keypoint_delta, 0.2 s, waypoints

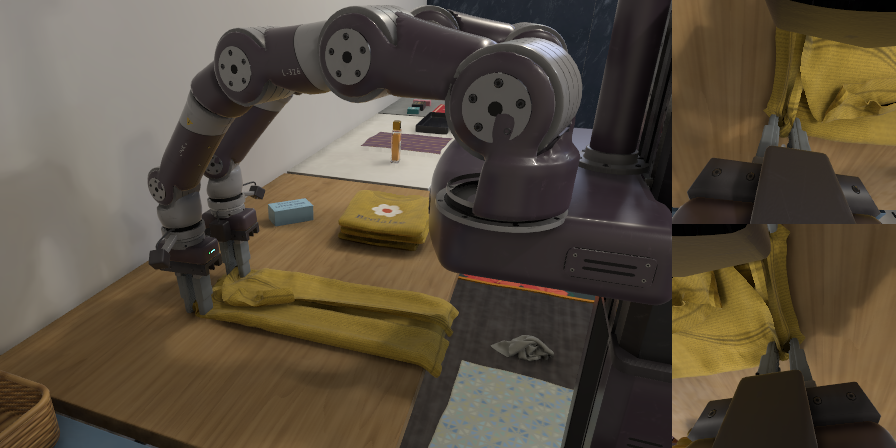R -195 488 897, 8 100 -3, -93 9 35, 18. L -241 489 767, 7 100 -3, 93 -8 -36, 17. Base. Camera 504, 0 40 92, 100 0 0

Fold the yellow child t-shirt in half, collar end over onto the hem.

R501504500502500499512501496 L501502499501500500510500496 B500500500
